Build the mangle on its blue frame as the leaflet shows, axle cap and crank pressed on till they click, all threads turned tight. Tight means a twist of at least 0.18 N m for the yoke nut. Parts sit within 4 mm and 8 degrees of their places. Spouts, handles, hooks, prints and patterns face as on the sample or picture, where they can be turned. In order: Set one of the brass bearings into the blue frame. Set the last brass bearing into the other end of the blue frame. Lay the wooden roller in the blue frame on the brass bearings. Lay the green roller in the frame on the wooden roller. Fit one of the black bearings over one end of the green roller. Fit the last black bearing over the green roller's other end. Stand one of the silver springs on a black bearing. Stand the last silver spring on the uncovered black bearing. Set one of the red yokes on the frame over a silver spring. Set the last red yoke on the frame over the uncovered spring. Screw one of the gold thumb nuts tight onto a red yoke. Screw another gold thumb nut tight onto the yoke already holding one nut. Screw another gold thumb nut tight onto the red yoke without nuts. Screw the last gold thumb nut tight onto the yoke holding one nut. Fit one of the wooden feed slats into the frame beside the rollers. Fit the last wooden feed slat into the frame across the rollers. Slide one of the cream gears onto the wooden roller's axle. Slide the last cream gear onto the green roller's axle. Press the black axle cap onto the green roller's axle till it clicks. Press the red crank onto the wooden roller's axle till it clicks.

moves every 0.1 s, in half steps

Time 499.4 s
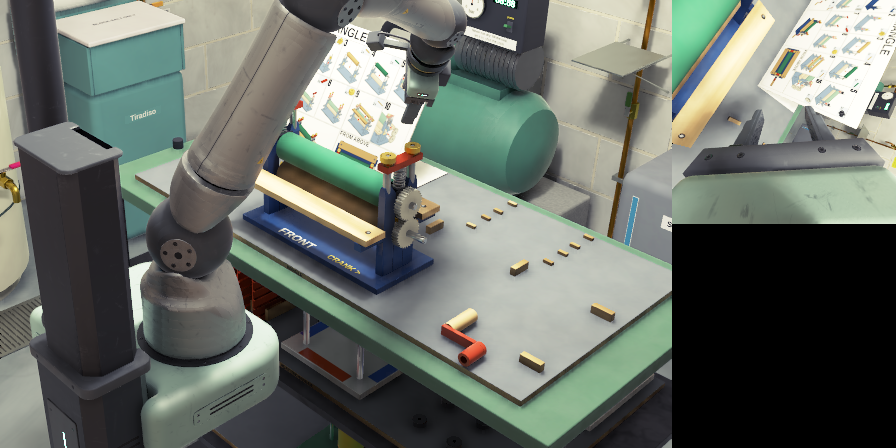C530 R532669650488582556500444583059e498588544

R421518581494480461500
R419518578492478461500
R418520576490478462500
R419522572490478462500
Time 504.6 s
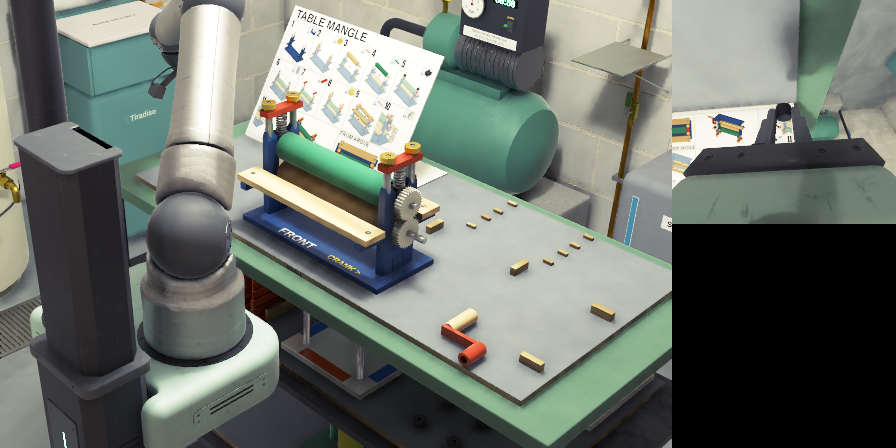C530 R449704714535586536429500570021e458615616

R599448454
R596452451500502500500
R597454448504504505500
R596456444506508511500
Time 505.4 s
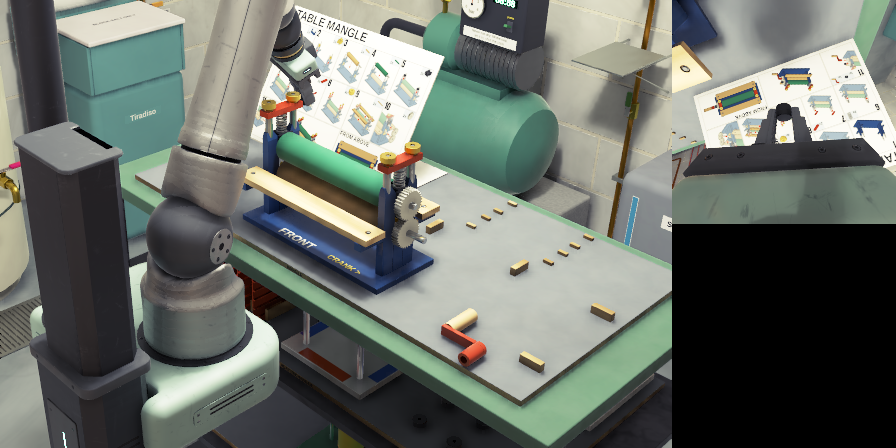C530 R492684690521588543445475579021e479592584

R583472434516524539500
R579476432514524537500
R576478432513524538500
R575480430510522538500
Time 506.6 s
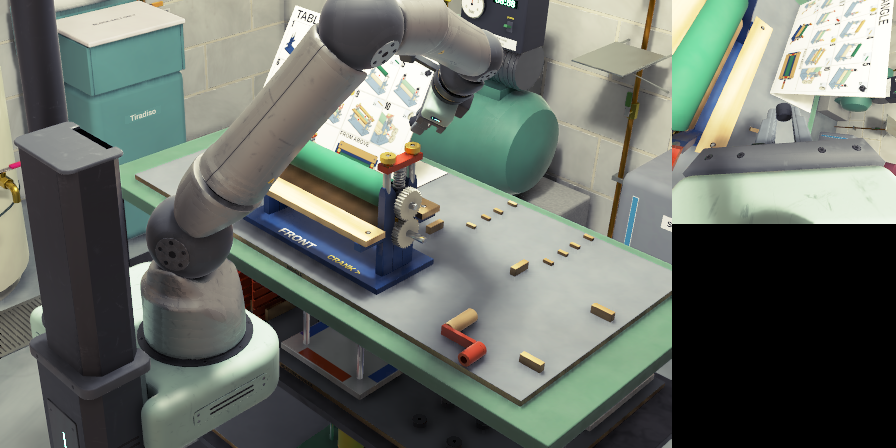C530 R540673635469573561535449579021e511597530

R542508392493518546500
R534514388493516546500
R517520387492514547500
R498526386489514547500
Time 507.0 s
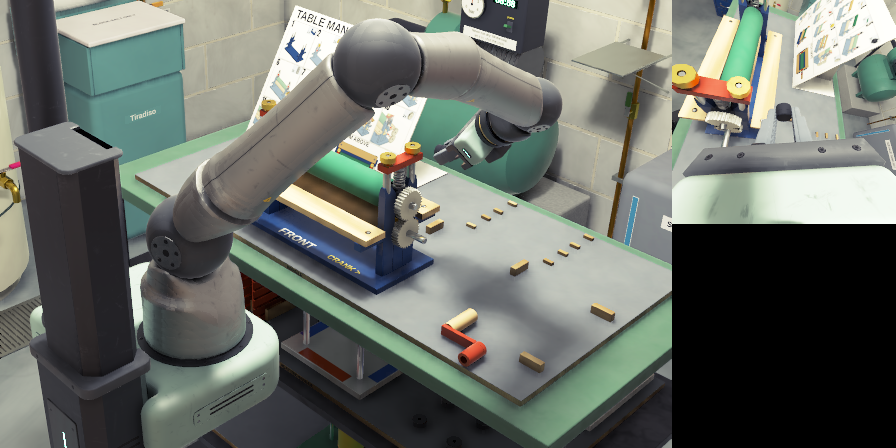C530 R548676611453562562560471575021e516603517

R480530398488512543500
R468532415489508537500
R467528439491504530500
R473518463493502521500
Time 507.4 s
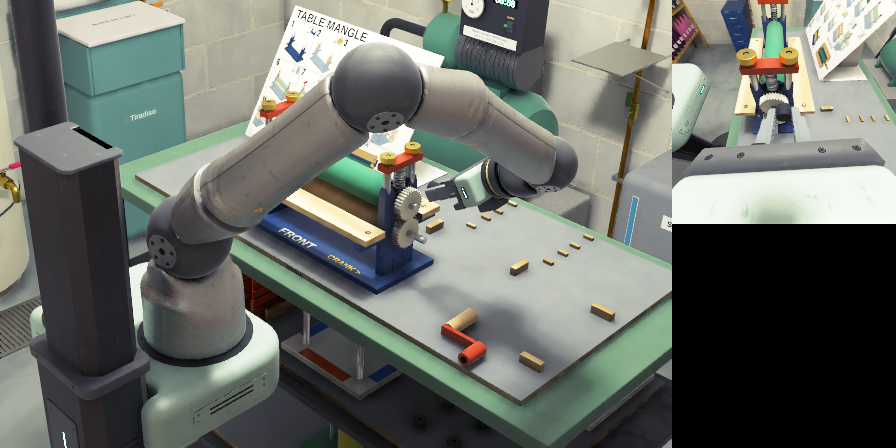C530 R543682593442553562570493571021e515606508

R483510483496502511500
R493504495
hold
R500500500
hold
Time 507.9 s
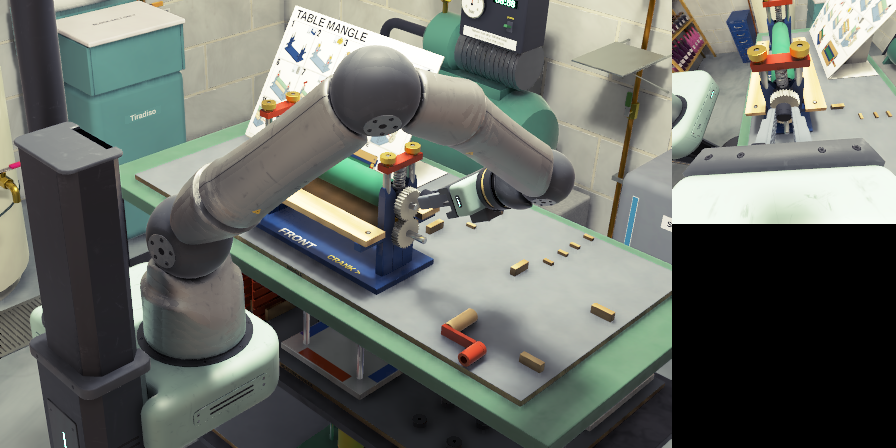C530 R540684589439550562571500571021e515606507

hold
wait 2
R498516504
R495530507
R495530507499500498500
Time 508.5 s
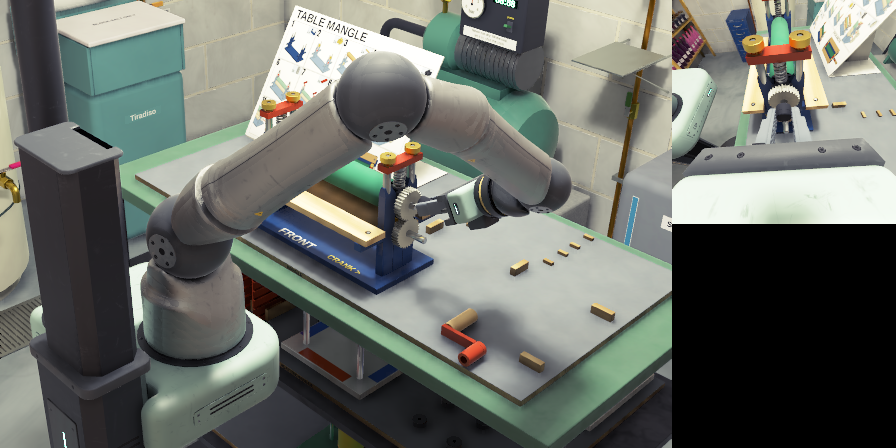C530 R539688590439550562571500571021e516607507

R497524505
R498514504
R498506501
hold
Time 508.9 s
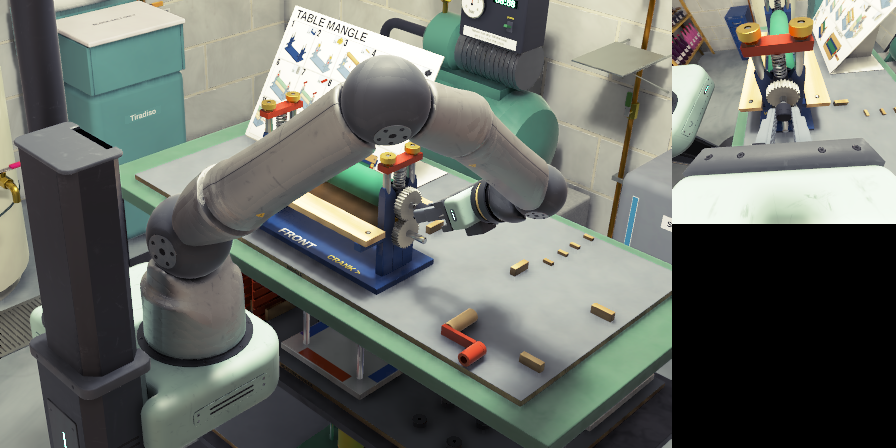C530 R539690591439551561571500571021e518609507

hold
hold
R497498503
R495500507
R493500508
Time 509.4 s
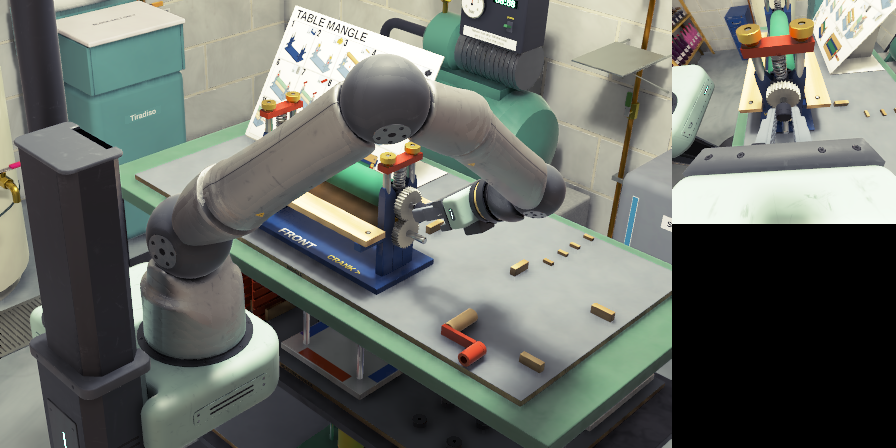C530 R538690591439551561571500571021e518608508

R492500509
R491500508
R491500508
R493500508
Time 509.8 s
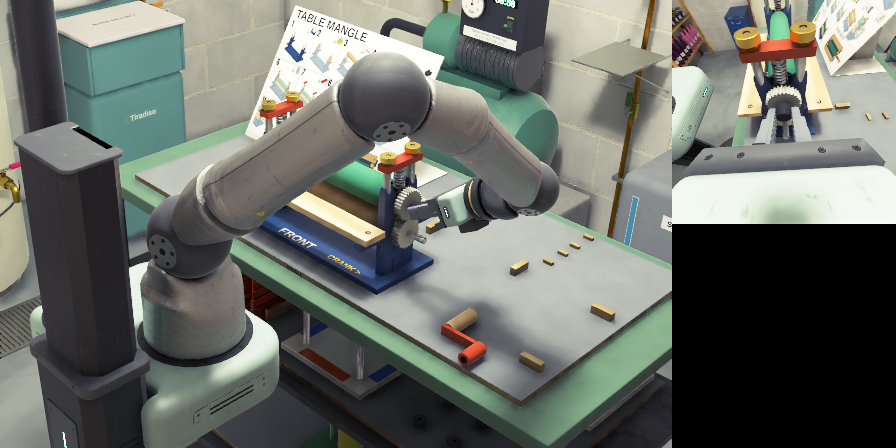C530 R536690593439551561571500571021e517608508

R493500508
R495500507
hold
hold
R492500506
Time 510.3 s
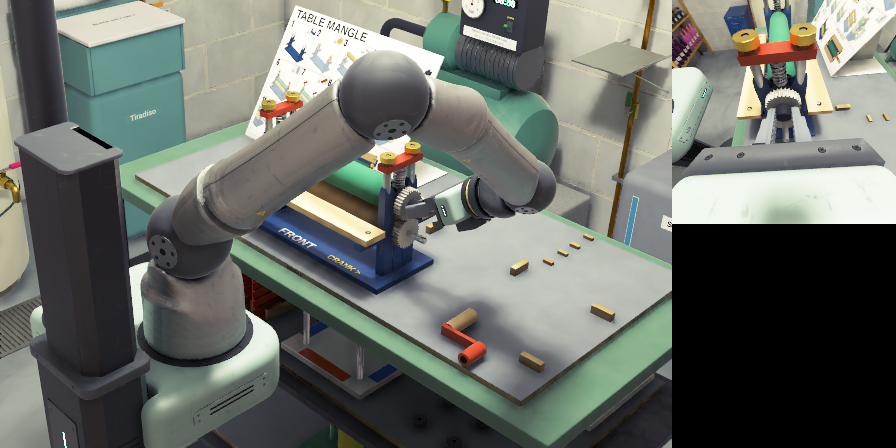C530 R536690594439551561571500570021e517608509

R491500508
R492500509
Re499496508
hold
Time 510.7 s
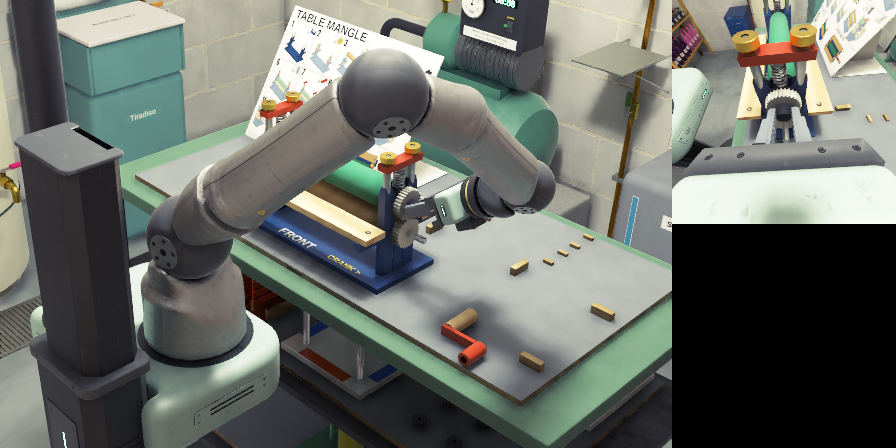C530 R536690594439551561571500570021e517607509

hold
R498500501
R503500495
hold
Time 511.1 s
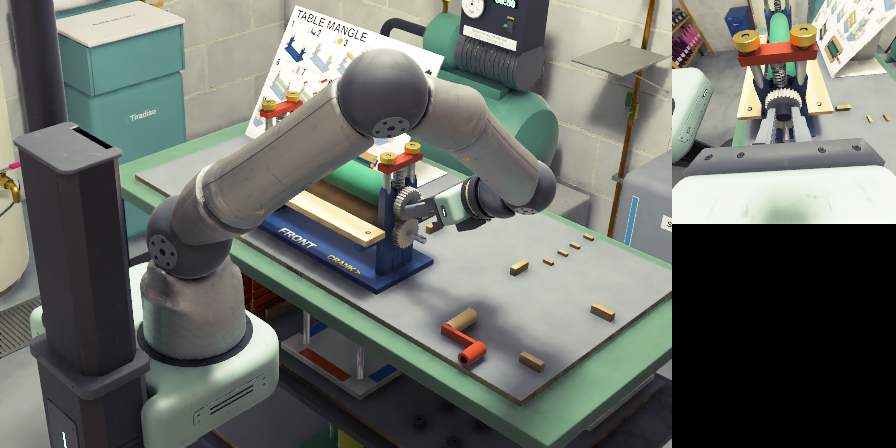C530 R536690594439550561571500571021e517607509

hold
hold
hold
R503500497
hold
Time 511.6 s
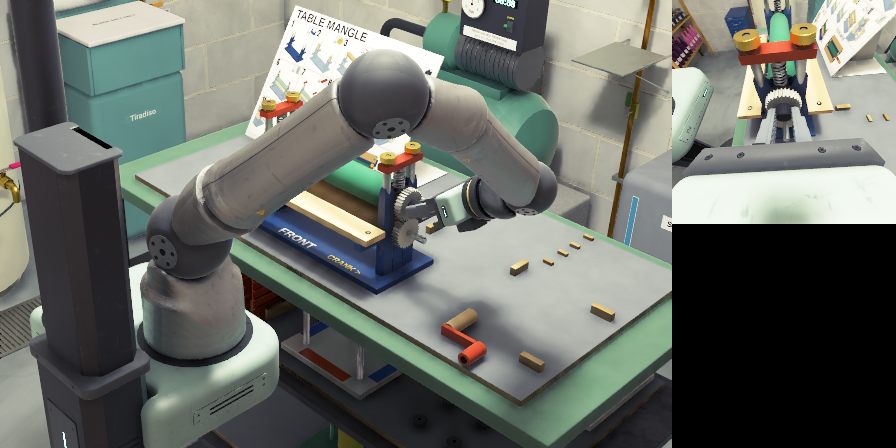C530 R536690594439550561571500571021e517607509

R503500497
R503500497
hold
hold
hold
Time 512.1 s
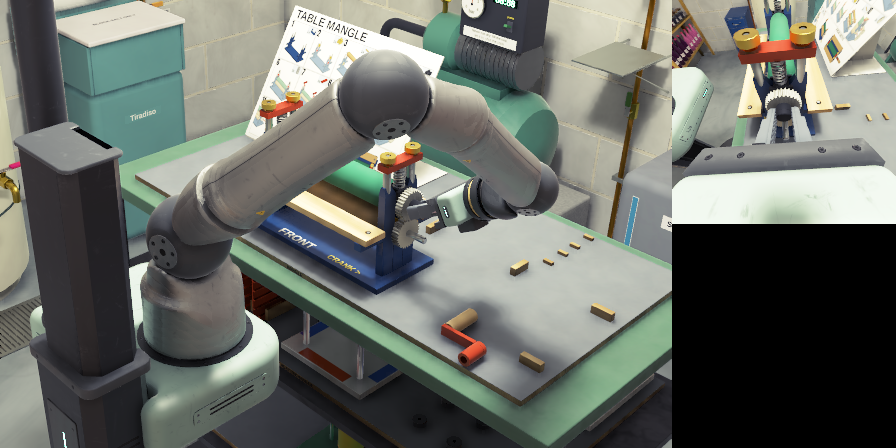C530 R536690593439550561571500571021e517608509

R502500499500500500512
hold
hold
hold
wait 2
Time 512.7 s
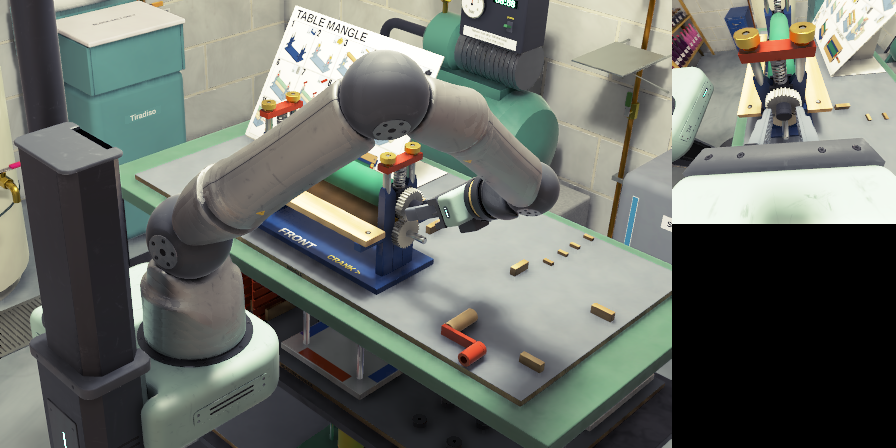C530 R537690593439550561571500571033e517608509

R510494490500500500507
R521488475497500500500
R526490459482504507500
R526498449464510513500
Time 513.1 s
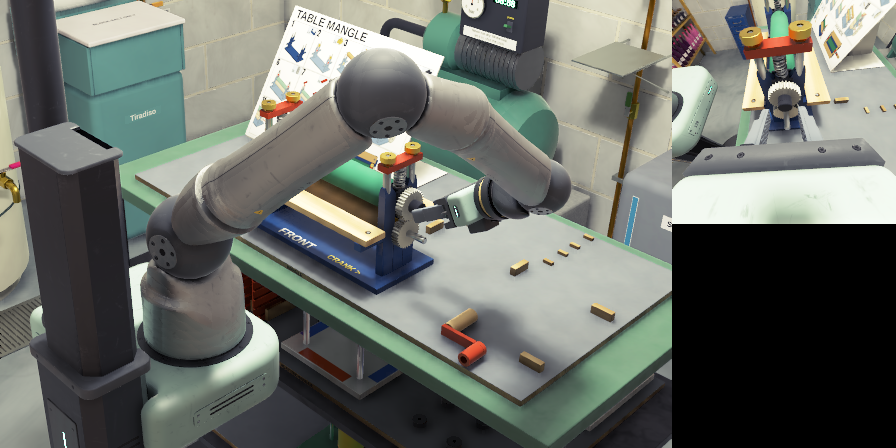C530 R540689588439553559572505570040e516606509

R522508444448516516500
R518514439438520516500
R517518438436522516500
R518522439435524511500
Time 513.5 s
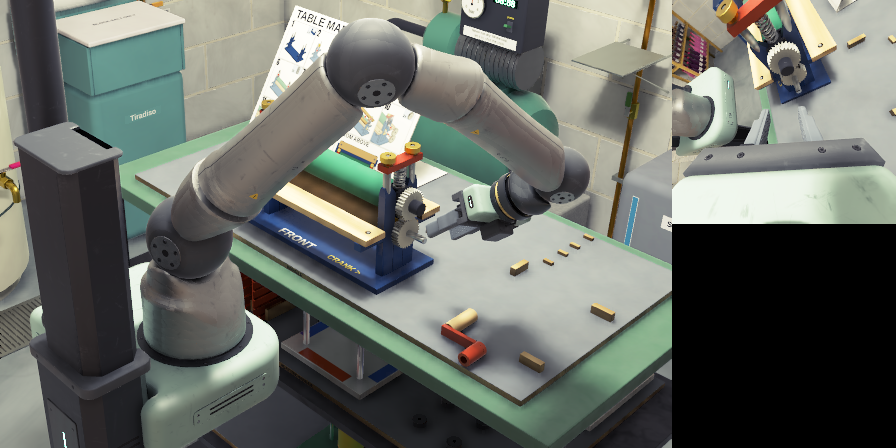C530 R545691575439568542578540548040e513601518

R518526439437526507500
R518528439437530504500
R519532441437532502500
R517534445436532497500
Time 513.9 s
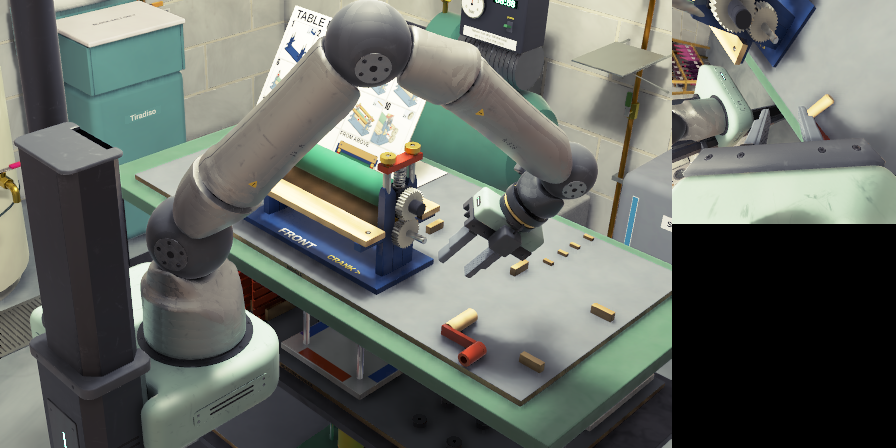C530 R549698561443580519582557505040e513598526

R516538446438532493500
R517540448440534489500
R517542451442536485500
R515544455445536483500
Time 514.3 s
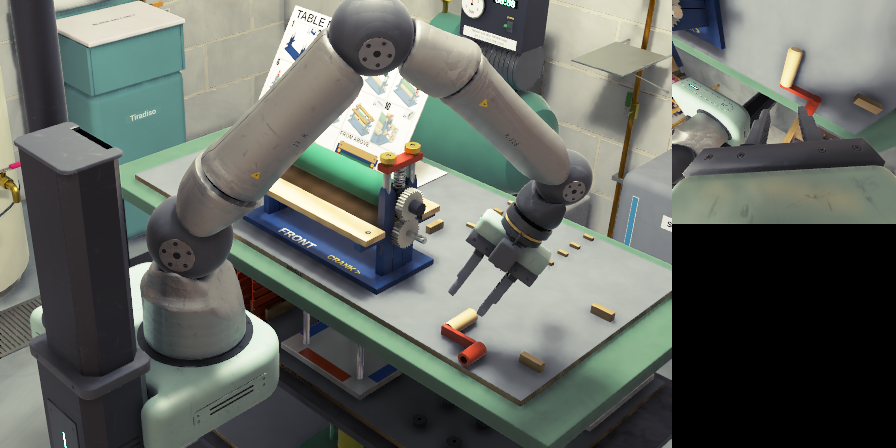C530 R553705551450587496582545464040e514598534

R513540462452532482500
R512536467458526483500
R508526478470520485500
R506518488481514489500
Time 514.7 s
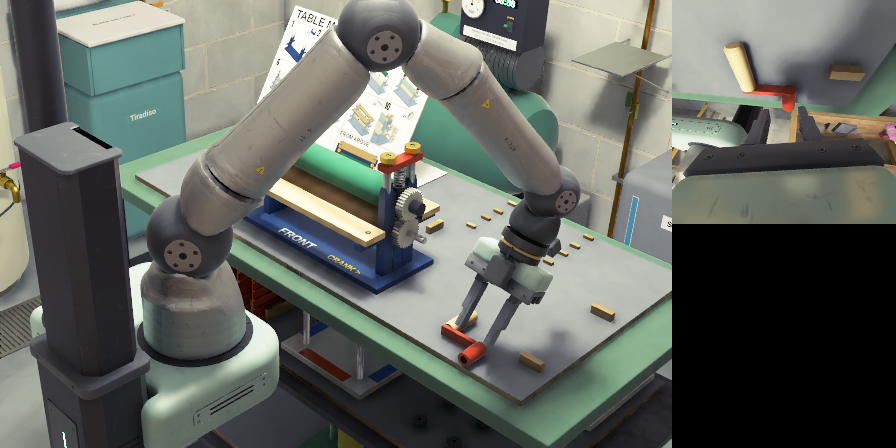C530 R556714543459588475573515433040e516600541

R502508493491506495500
hold
hold
hold
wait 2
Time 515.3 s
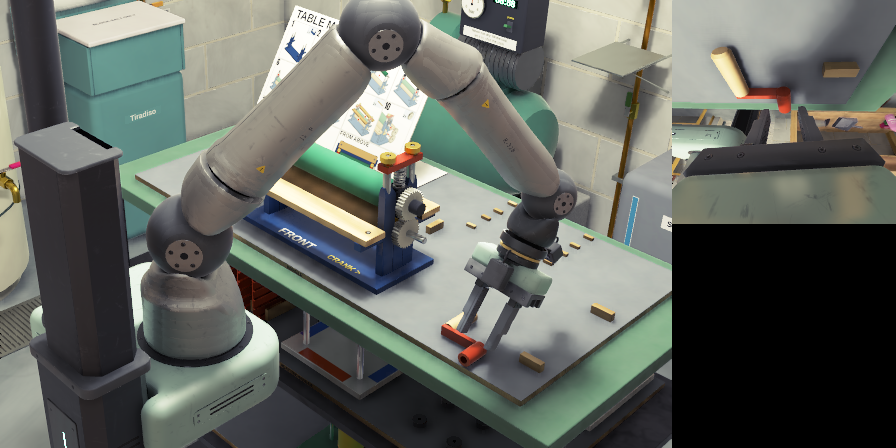C530 R556715542461588473571510431040e516600542

R496514498
R492528496
R492532496
R495526497
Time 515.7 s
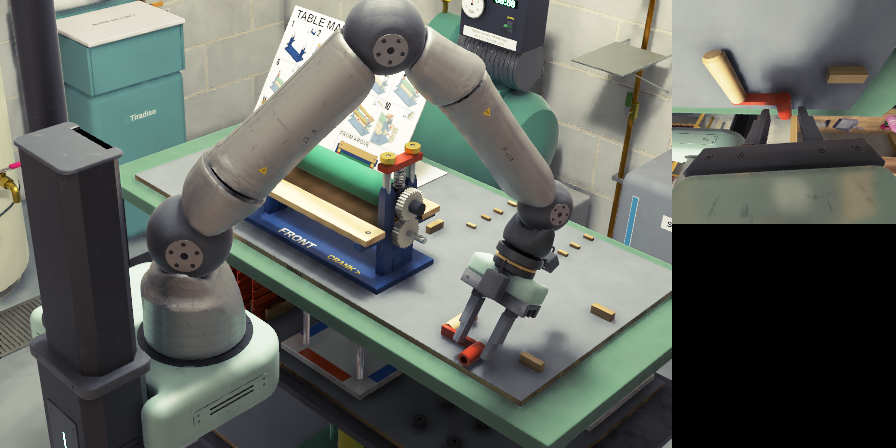C530 R555720541461588473571511431040e518602542

R497514500
hold
hold
hold
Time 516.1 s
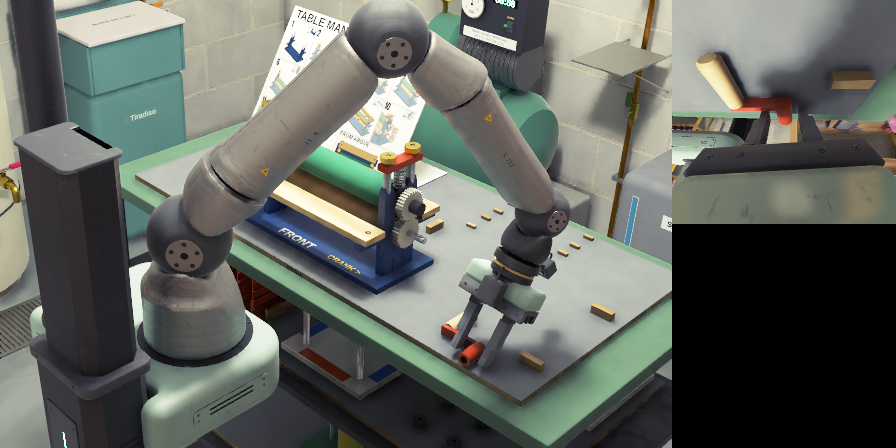C530 R554722541461588473572511431040e519602542

R499500498500500500460
hold
R500500500
hold
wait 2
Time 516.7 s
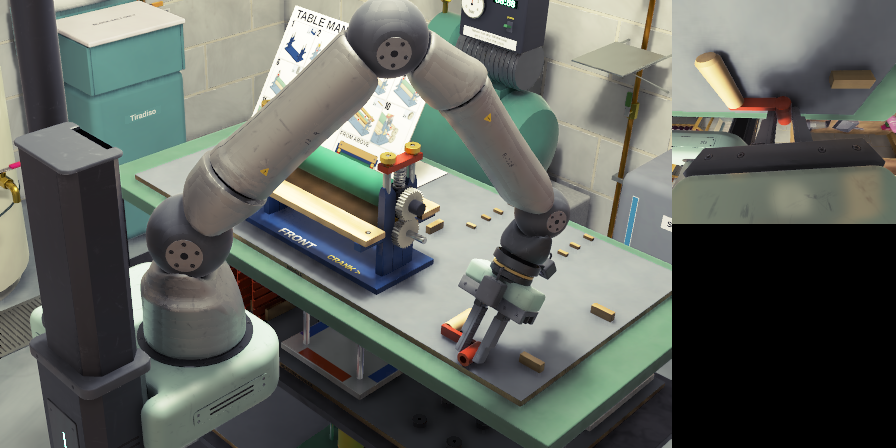C530 R554722541461588473572510431021e519602542

R499484506497506500500
R497470512493514501500
R494470528484532503500
R491476543475550504500
